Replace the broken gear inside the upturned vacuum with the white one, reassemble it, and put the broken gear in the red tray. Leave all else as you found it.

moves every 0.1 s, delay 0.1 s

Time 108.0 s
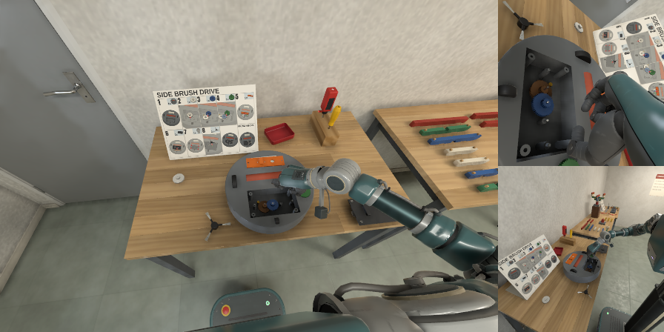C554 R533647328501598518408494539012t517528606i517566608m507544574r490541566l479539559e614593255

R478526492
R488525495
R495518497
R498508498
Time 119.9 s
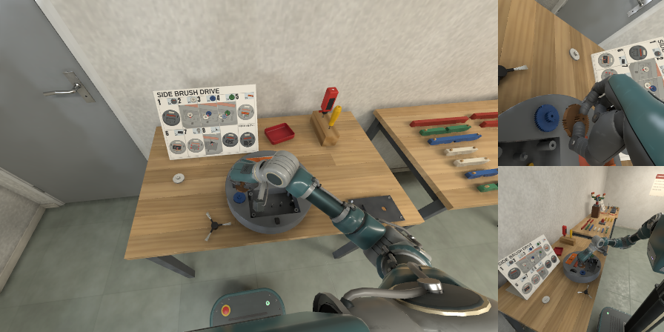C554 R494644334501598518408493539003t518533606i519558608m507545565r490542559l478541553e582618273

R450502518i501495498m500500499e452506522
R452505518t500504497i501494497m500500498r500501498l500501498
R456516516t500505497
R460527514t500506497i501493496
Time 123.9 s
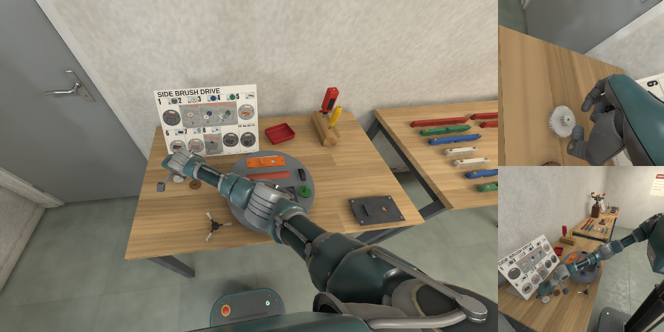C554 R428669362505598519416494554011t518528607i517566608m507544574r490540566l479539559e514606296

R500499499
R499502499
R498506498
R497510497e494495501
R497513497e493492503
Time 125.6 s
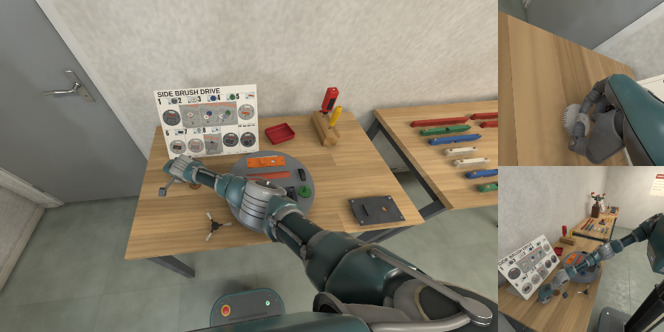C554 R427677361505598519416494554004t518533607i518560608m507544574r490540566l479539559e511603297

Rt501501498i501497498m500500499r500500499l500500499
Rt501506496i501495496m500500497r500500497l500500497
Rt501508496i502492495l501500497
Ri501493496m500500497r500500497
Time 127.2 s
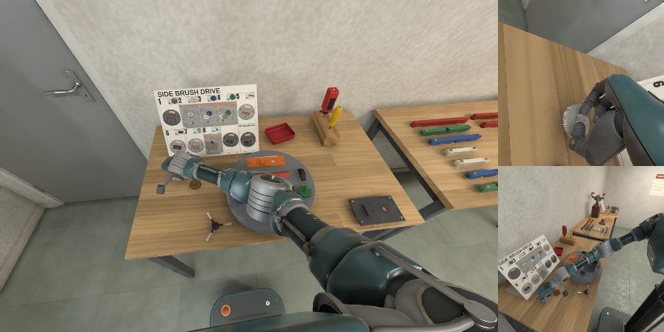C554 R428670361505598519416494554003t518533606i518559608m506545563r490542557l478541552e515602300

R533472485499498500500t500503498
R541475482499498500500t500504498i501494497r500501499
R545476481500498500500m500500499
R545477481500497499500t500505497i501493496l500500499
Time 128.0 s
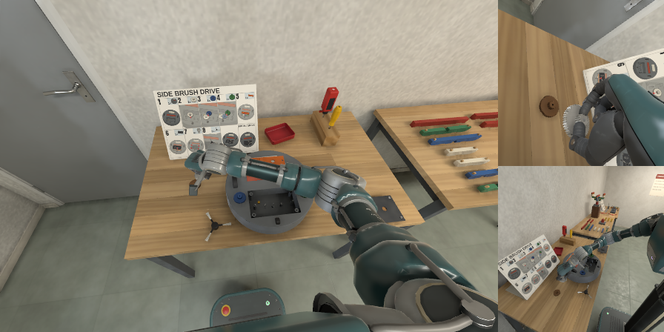C554 R461649347503598519413493549003t517533606i518558608m507545563r490543556l478542551e557602304

R545484481499497499500e548486491
R547490481e549487485
R548496480500498500500
R549500479500497500500
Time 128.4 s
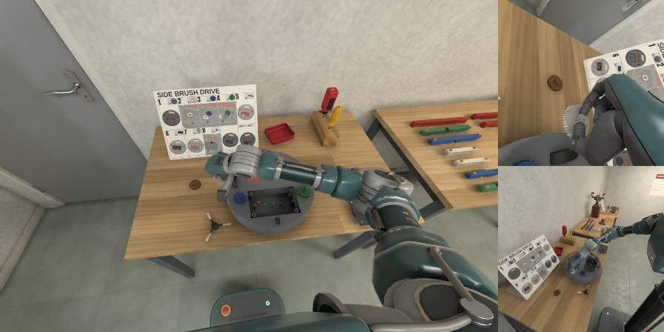C554 R480643339503598519411494546003t517533607i518558608m507545562r490543556l478542551e578597299

R548500480
R548500480499498499500
R548500480499497499500
R545505481500497500500
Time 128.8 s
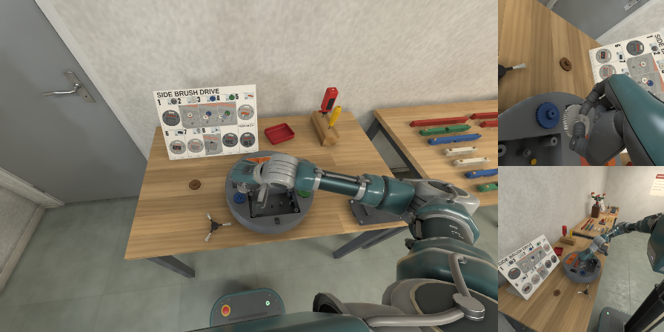C554 R501643331503598519410494543003t517533607i518558608m507545562r490543556l478542551e597591288

R538513483500498500500
R528524488500498500500t500505497i501493496
R516534493t500503498i501495497
R507534496t500502499i501496498m500500502r500500501l501500501
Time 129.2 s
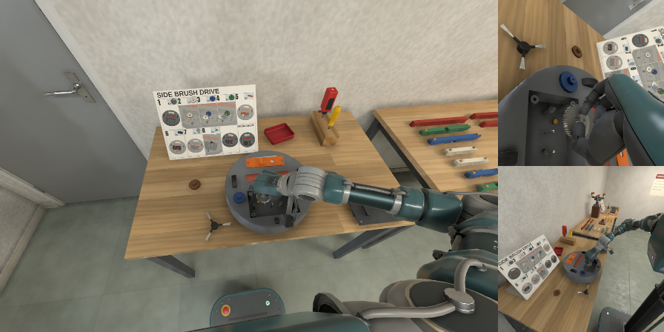C554 R516650325501598519408494539003t517533607i518558608m507545562r490543556l478542551e610584277

R502524498499499500500r500499502
R500513499m500500503l501499502
hold
R499501498
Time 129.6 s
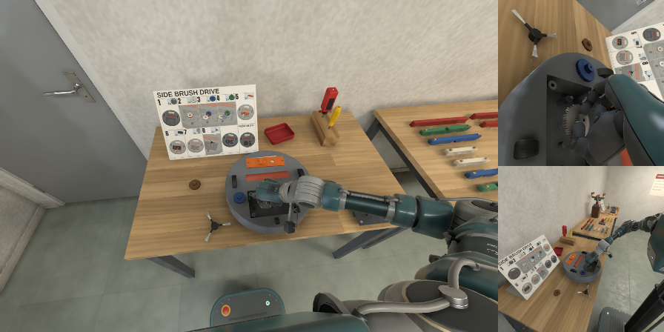C554 R517660324501598518408494538003t517533607i519558608m507545565r490542558l479541552e610586275

hold
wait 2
R499501499
R499503498
R499505498
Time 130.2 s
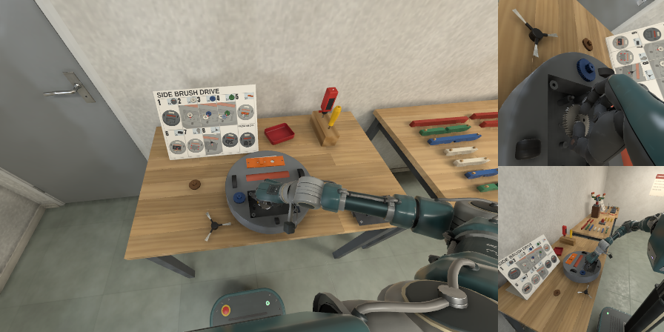C554 R517660324501598518408494539003t517533607i519558608m507545566r490542558l479541553e609587275

R499505498
R499505499
R499505499
R499506498
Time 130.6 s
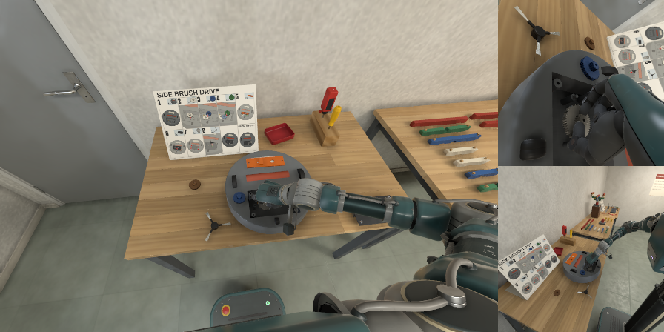C554 R517662324501598518408494539003t517533607i519558608m507545566r490542558l479541553e609588274

R499506498
R499505499
R499505499
R499505499
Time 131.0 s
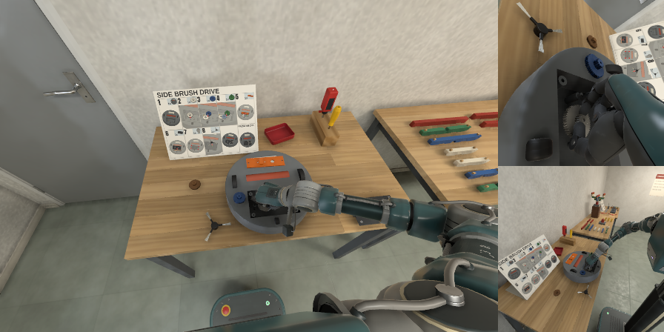C554 R517665324501598518408494538003t517533607i519558608m507545566r490542558l479541553e608589274

R499505499
R499505499
R499506499
R499506499
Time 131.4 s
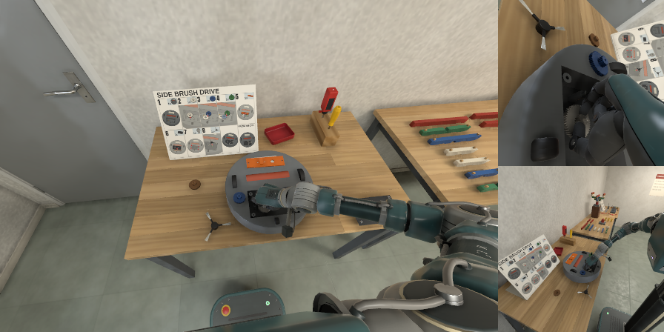C554 R517667324501598518408494538003t517533607i519558608m507545566r490542558l479541553e608590274

hold
hold
hold
Rt500501499i500498499
Rt500499500i500501500
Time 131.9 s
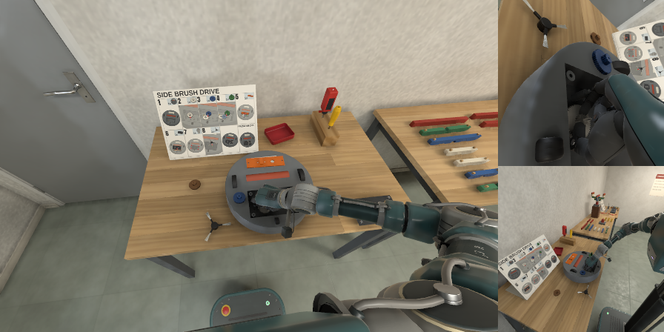C554 R517669324501598518408494539003t517533607i519558608m507545566r490542558l479541553e607591274

hold
R500500499t500498500i500502500
Rt500497500i500503500
Rt500495500i500506500
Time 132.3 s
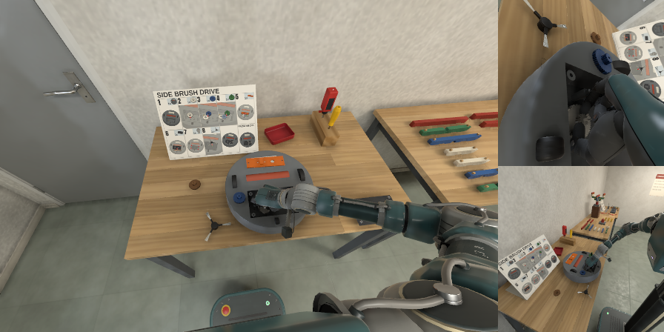C554 R517669324501598518408494539006t517532606i518560608m507545566r490542558l479541553e607591274

Ri499507500m500499504r500498503l500500503
Rm500500505r500497504
Ri499502500m500499507r500499506l500499503
Ri500499500m500500502l500500502
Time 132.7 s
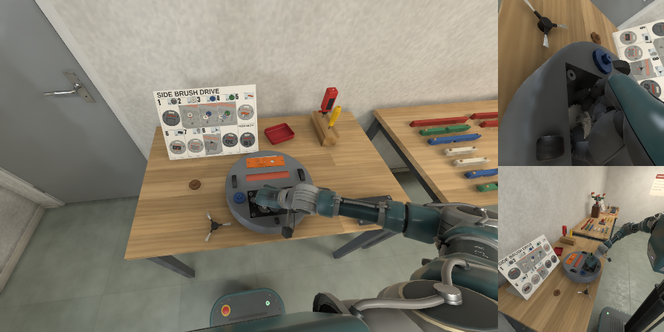C554 R517669324501598518408494538013t517527606i517567608m507544569r490540561l478540555e607591274

R499495499t500501500m499500503r500501503l500500502
R499488499m499500504r500500502l500500502
R498477499e506486504
R497470499m500500502r500500501
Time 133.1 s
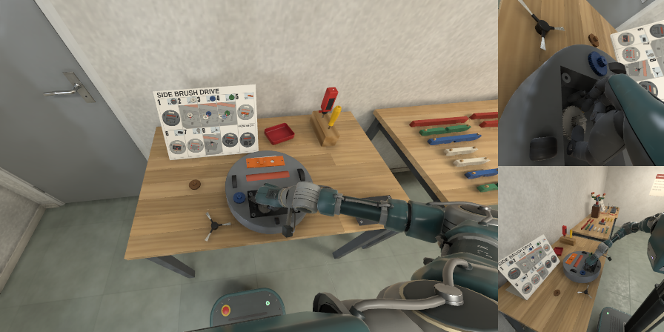C554 R517665324501598518408494538012t517528606i518566608m506544574r490540565l478540558e608590274

R489468501l501500501
R477470503
R463479506
R454489508l500499501
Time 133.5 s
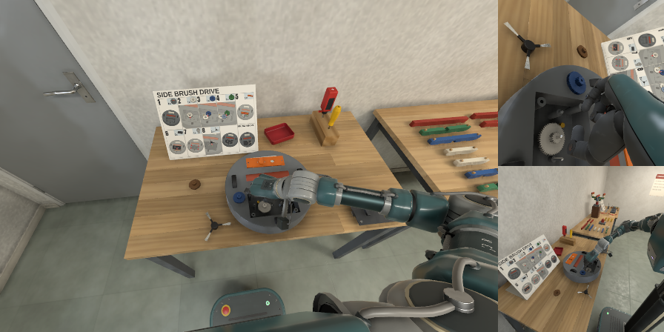C554 R511653325501598518408494539012t517528606i518566608m506544575r490540566l479540559e608586278

R457494508
R467496505
R482497502
R493498499
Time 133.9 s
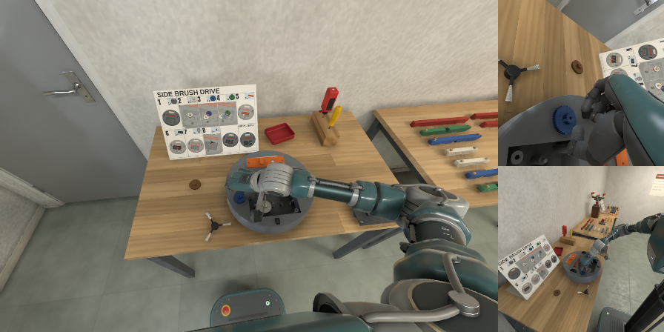C554 R495650328501598518408494539011t517528606i518566608m506544575r490540566l479539560e596594287

R499499499
hold
hold
hold
R499508499
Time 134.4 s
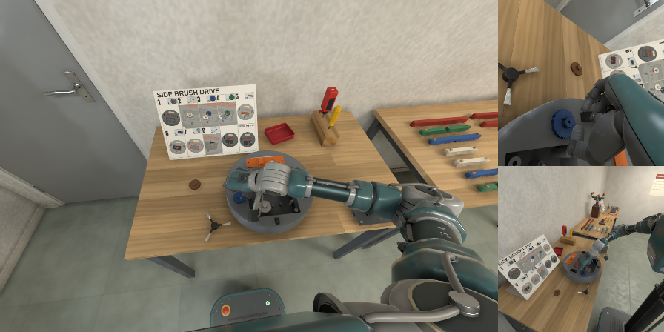C554 R494650329501598518408494539012t517528606i518566608m506544575r490540566l479539560e594595288

R499516499
R499518499
R498515499
R499509498
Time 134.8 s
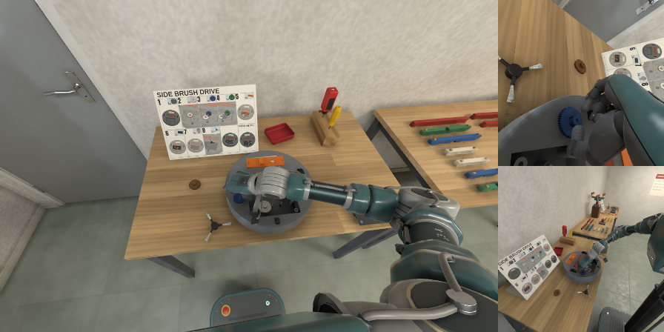C554 R494655329501598518408494539012t517528606i518566608m506544575r490540566l479539560e594597287

hold
hold
Rt500503500i500497500
Rt500505500i500495500
Ri500495500
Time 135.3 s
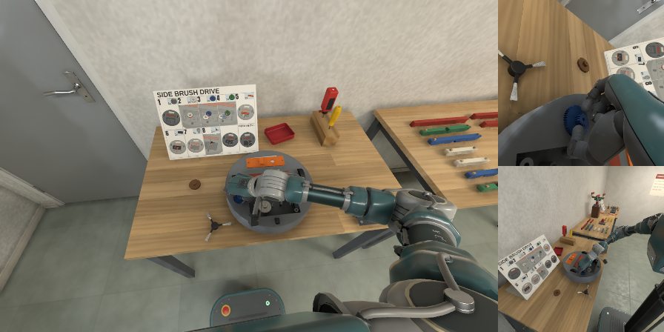C554 R494658328501598518408494538011t517529606i518566608m506544575r490540566l479539560e593598286

Ri500494500
Ri501494500
Ri500499499
R499500499t501501498i501497497m500500499r500500499l500500499
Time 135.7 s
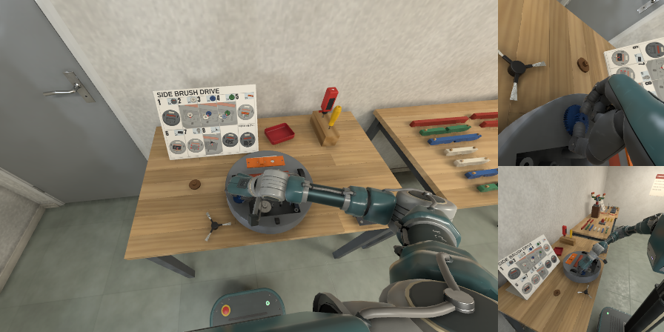C554 R494657329501598518408494539004t517533607i518560609m506544575r490540566l479539560e593598286

Rt501505497i501494496m500500497r500500497l501500497
hold
Rt500503499i500496499m500500497r500500497l501501497
Rm500500497r500500497l501500497
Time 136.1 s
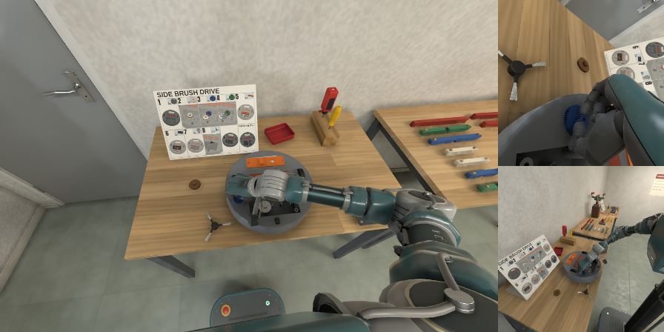C554 R494658329501598518408494539003t518533606i518559607m506544572r490540564l479539557e593598286

Rm500500497
Rt500503498i501495498m500500497r500500497l500500498
hold
Rm500500497r500501497l500501498
R500499499
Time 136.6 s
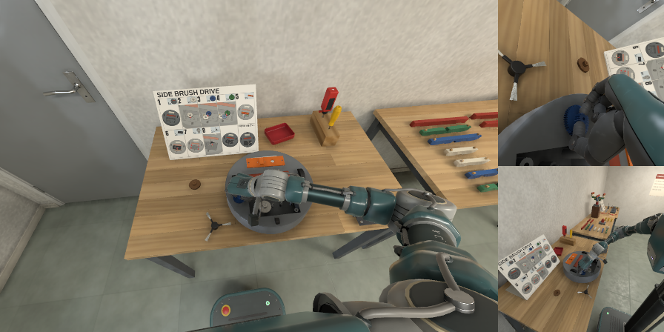C554 R494658328501598518408494539003t518533606i518559608m506544568r490540560l479539554e593598286

R503494499t500502499i501496498m500500497
R509489498m500501498r499501499l500501499
R524488496r499502499
R538491494l500501500
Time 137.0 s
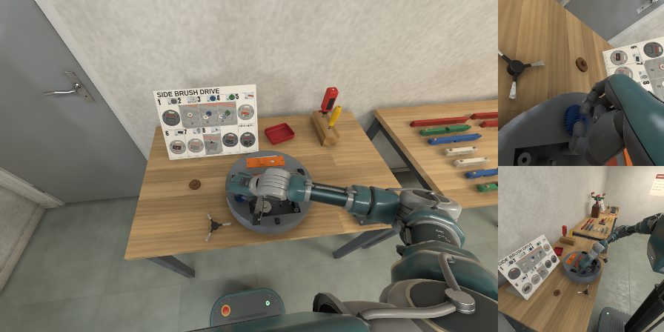C554 R496655328501598518408494539003t518533606i519559608m506544565r490541558l479540552e595597286

R548495493r500501500
R550500493i500497499m500500501r500500501
R544507494
R534513495
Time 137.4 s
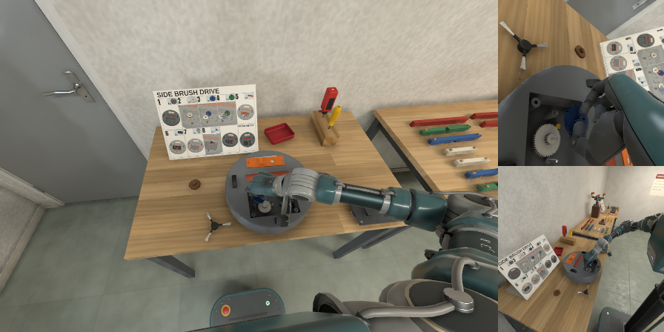C554 R515653326501598518408494539003t518533606i519559608m506545564r490542557l479541552e609585277

R520515497t500501499l500499501
R508513499
R500508499
hold
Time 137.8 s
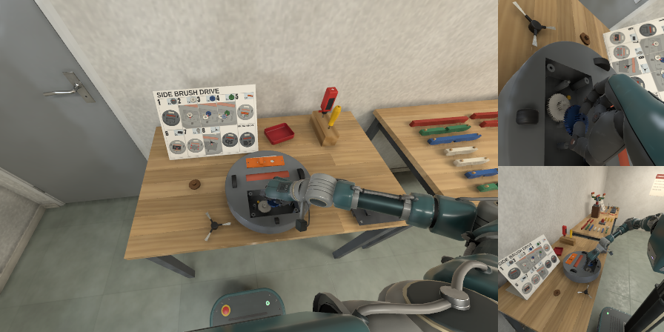C554 R525659325501598518408494539003t518533606i518559608m506545565r490542558l478541553e613581272

hold
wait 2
R499501499
R499503499
R499505498
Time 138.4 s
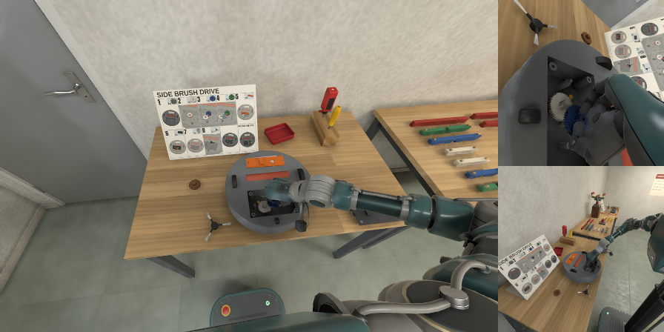C554 R525660325501598518408494539003t518533606i518559608m506545565r490542558l478540553e613582272

R499505498
R499505499
R499506499
R499506499
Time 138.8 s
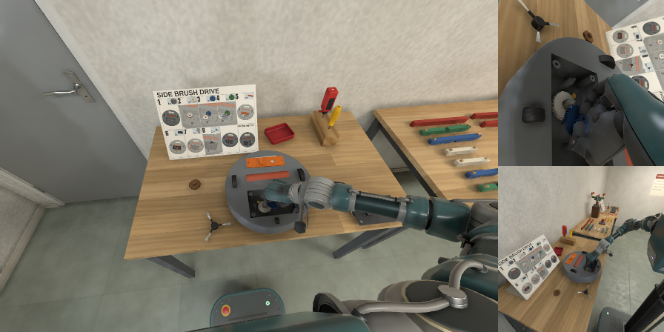C554 R525662325501598518408494538003t518533606i518559608m506545565r490542558l478540553e613583272

R499505499
R499505499
R499505498e499499503
R499506499
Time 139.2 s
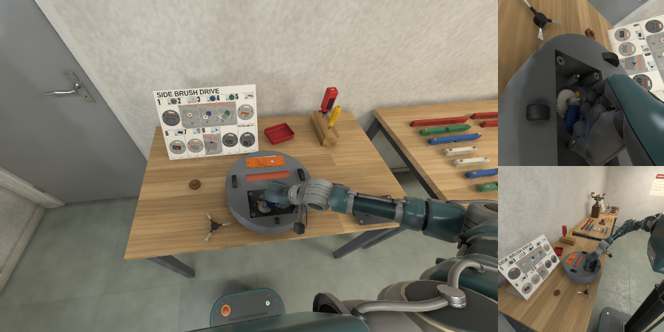C554 R525665325501598518408494539003t518533606i518559608m506545565r490542558l478540553e612584272

R500505499
hold
hold
Rm500500501
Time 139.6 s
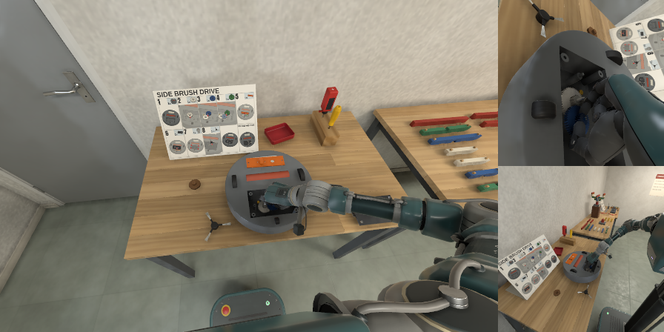C554 R525666325501598518408494538003t518533606i518559608m506545565r490542558l478540553e612584273

Ri500499500
Rt500499500i500501500m500500499
Rm500500499
Rt500497500i500502499
Rt500497501i500502500
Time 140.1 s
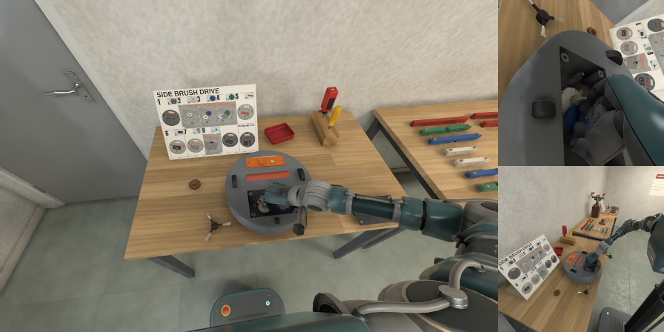C554 R525666325501598518408494538005t518533606i518560608m506545565r490542558l478540553e612584273

Rt500495501i499505500m500500501
Rt499497500m500499505r500498503l500500502
Rm500500506r500498504l500500503
Rm500500506r500498504l500500503
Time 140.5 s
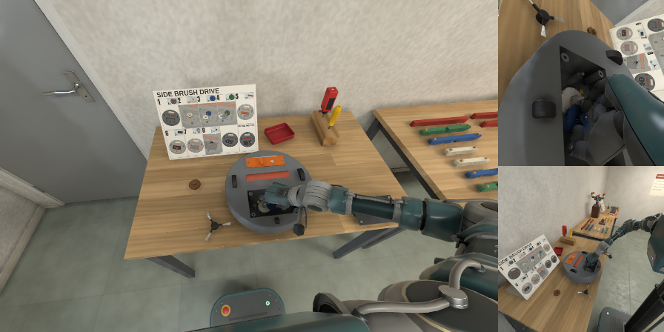C554 R525666325501598518408494538011t517528606i517565608m506544568r490541560l478540554e612584273

Rm500500504r500499503l500500503
R498494499m500499503r500500502
R499488499m500500502r500500502
R500478499r500500502l501500501
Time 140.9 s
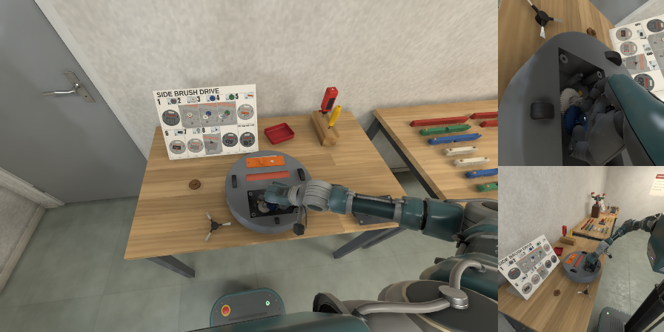C554 R525665325501598518408494538011t517528606i517566608m506543573r490540564l478540558e612584273

R501470499m500500501r500500502
R506465501
R513464504l500499501
R525473509
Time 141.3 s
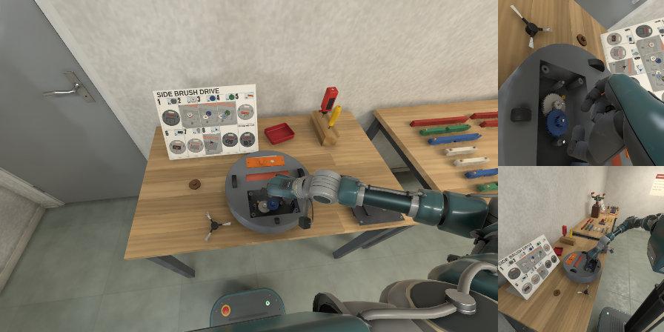C554 R527652326501598518408494539011t517528606i517566608m506543574r490540566l479540558e615577272

R536485513
R544494515
R546497516501500500500
R538498514
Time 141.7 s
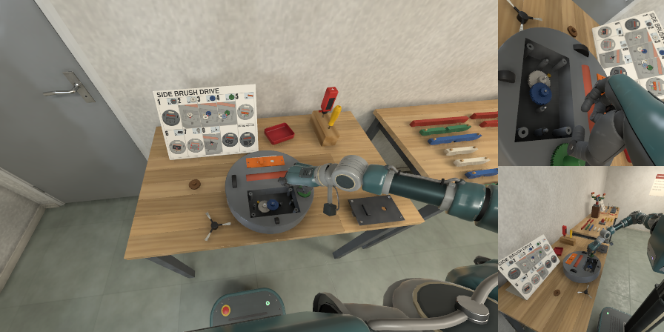C554 R543646331501598518408494539011t517528606i517566608m506543574r490540566l478539559e620567266

R527497510
R514497504500500500500
hold
R499499499
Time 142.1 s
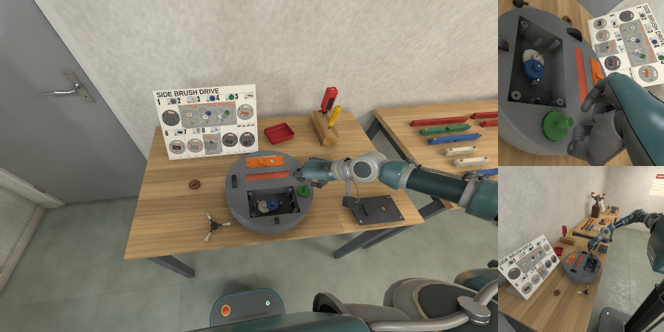C554 R554645335501598519408493538011t517528606i517566608m506543574r490540566l478539559e622563262

hold
R498500499
R499506498
R499514497
R499517497
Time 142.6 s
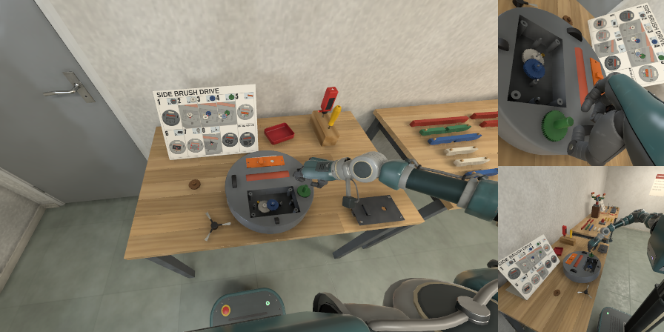C554 R554646335501598519408493538011t517528606i517566608m506543574r490540566l478539559e622563262

R499516498
R499510498
hold
R498500499
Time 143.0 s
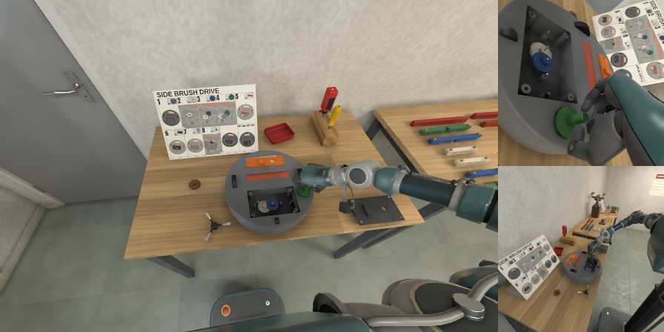C554 R554653335501598519408493538011t517528606i517566608m506543574r490540566l478539559e621565264

Rt500501500i500498499
Rt501504500i501494499
R499499499
Rt500504500i500495500
Ri500495500
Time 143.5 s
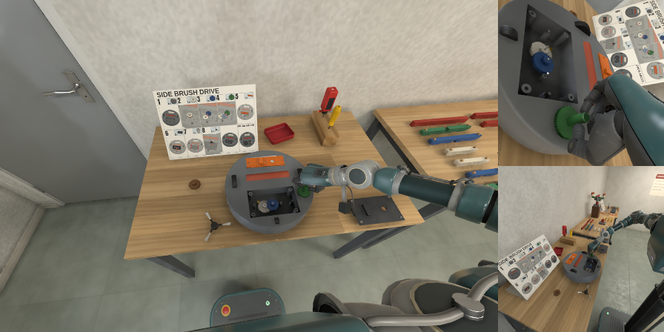C554 R554653335501598519408493538006t518531606i518561608m506543574r490540566l478539559e621566264

Rt500502500i501495500
Rt500499500i500499500
Rt501502498i501497497m500500499r500501499l501500499
Rt501507496i501494495m500500497r500500497l501500497
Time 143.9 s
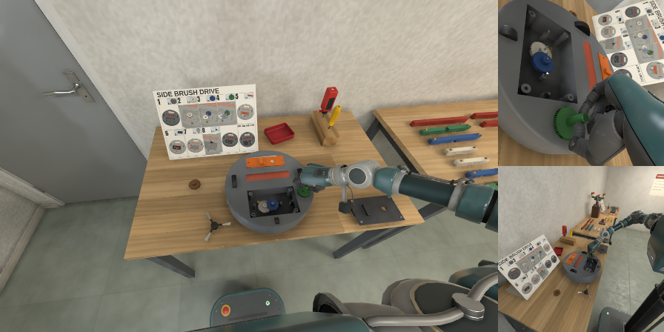C554 R554653335501598519408493538004t517532606i518558608m506543574r490540566l478539559e621566264

Rt501509496i502492495
Rm500500497r500500497
Rt501509496i502491496m500500497r500500497l501501498
Ri501490496m500500497l501501498
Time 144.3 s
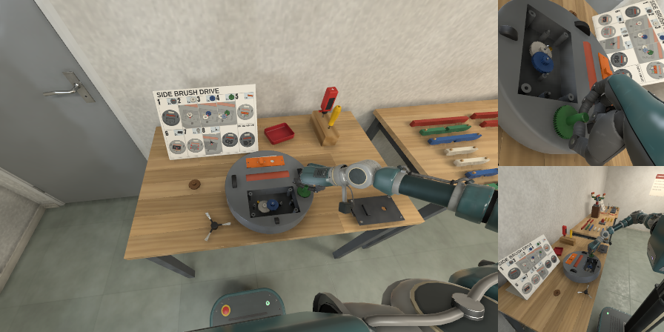C554 R554653335501598519408493538002t518534605i519558607m506543571r490540562l479539556e621566264

Rm500500497r500500497l500501498
Rm500500497r500500497l500500498
hold
Rm500500497r500501498l500501498
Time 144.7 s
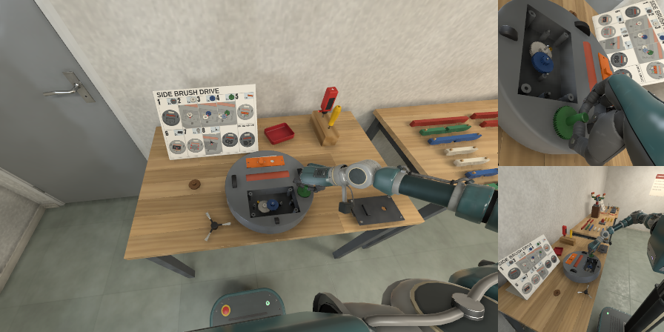C554 R554653335501598519408493538001t518534606i519557608m506543567r490540559l479540553e621566264

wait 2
Rm500501498r500501499l500501499
R498499498
hold
Rm500501499r499501499
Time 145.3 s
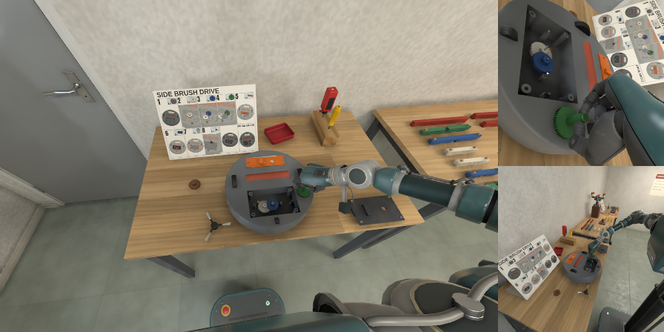C554 R554653335501598519408493538002t518534606i518557608m506544563r490541557l478542551e621566264

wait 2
R494493497
R487488495t500508496i502491495r500501499
R472488489t500507497i502492496
R460493482
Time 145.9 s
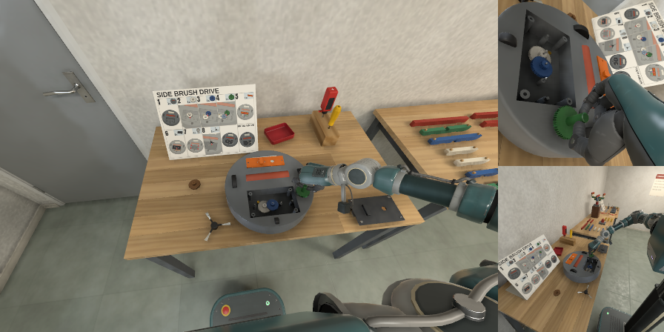C554 R551650334501598519408493539002t518534606i519557608m506545562r490542556l478542551e621565264

R456502480t500506497
R462510483i500493496
R476514490
R489513495
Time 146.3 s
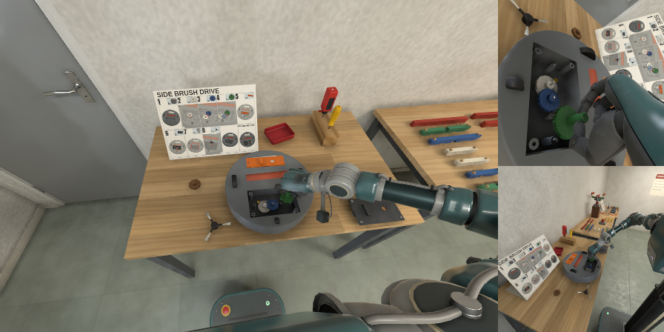C554 R535651327501598519408494538002t518534606i519557608m506545562r490543556l478542551e619571268

R497508498
hold
hold
R499500498
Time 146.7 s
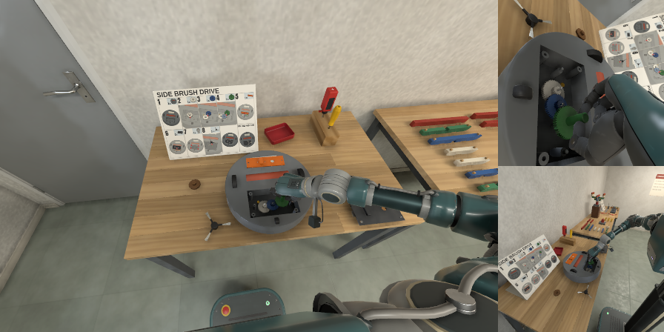C554 R533655326501598519408493539002t518534606i518557608m506545562r490543556l478542551e617574269

hold
R499501499
R499502500
R499503500
R500504499
R499505499
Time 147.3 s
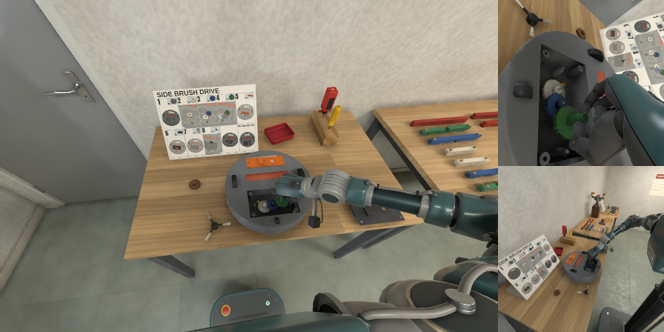C554 R533656327501598519408493539002t518534606i518557608m506545562r490543556l478542551e617575269

R499506499
R499505499
R499505499
R499505499
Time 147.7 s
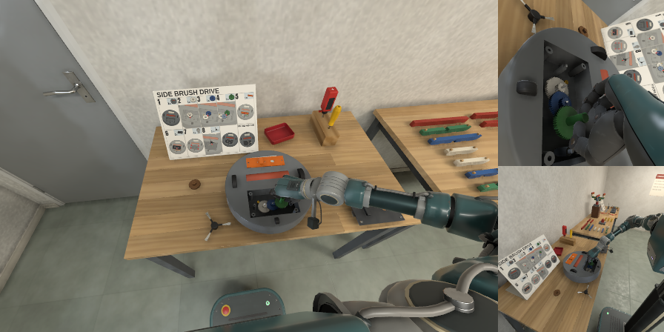C554 R533658327501598519408493538002t518534606i518557608m506545562r490543556l478542551e616576269

hold
R499501498
hold
hold
